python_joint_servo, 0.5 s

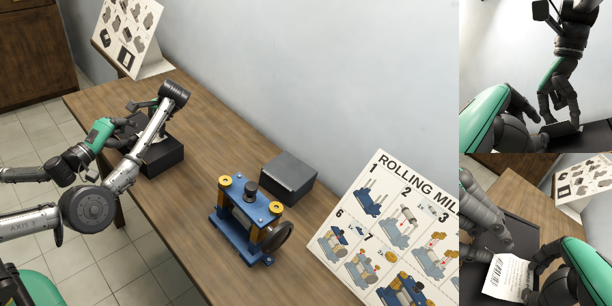R joints 81 14 -37 55 72 -85 -47, 665 -72 900, 0 2 -100, 30 95 2, 28, tips 16 25 125, 23 68 126, 6 69 126, -10 40 66, -21 39 60. L joints 35 1 -54 100 -70 -67 84, 591 -51 919, 89 0 -45, -44 -28 -86, 9, tips 17 -29 125, 15 -62 126, 7 -44 68, -10 -42 59, -22 -41 53. Torso joints 170. Base. Camera 236 -738 1559, 54 48 -69, 71 -70 7
right.servo_j([1.415, 0.252, -0.654, 0.964, 1.258, -1.490, -0.815])
right.gripper.move(0.028)
right.move_thumb(0.016, 0.025, 0.125)
right.move_index(0.023, 0.068, 0.126)
right.move_middle(0.006, 0.069, 0.126)
right.move_ring(-0.010, 0.040, 0.066)
right.move_little(-0.021, 0.039, 0.060)
left.servo_j([0.619, 0.012, -0.941, 1.744, -1.229, -1.173, 1.472])
left.gripper.move(0.009)
left.move_thumb(0.017, -0.029, 0.125)
left.move_index(0.015, -0.062, 0.126)
left.move_middle(0.007, -0.044, 0.068)
left.move_ring(-0.010, -0.042, 0.059)
left.move_little(-0.022, -0.041, 0.053)
torso.move(0.170)
base.move(0.000, 0.000, 0.000)

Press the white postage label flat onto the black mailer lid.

right.servo_j([1.404, 0.252, -0.654, 0.958, 1.258, -1.482, -0.824])
right.gripper.move(0.031)
right.move_thumb(0.014, 0.023, 0.125)
right.move_index(0.024, 0.069, 0.125)
right.move_middle(0.006, 0.069, 0.125)
left.servo_j([0.609, 0.023, -0.956, 1.772, -1.228, -1.191, 1.463])
left.gripper.move(0.015)
left.move_thumb(0.014, -0.025, 0.124)
left.move_index(0.015, -0.064, 0.125)
left.move_middle(0.007, -0.044, 0.073)
left.move_ring(-0.010, -0.039, 0.064)
left.move_little(-0.022, -0.039, 0.059)
